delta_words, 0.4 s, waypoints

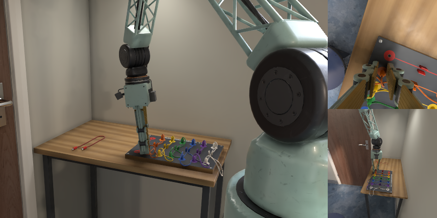R -57 439 1106, 13 99 -7, 9 6 99, 21. Base. Camera 1284, 1 25 97, 100 -3 0

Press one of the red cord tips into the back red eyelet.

R left 39 up 35 away 14 tipaway 1 ccw 10 tipleft 1 B500500500
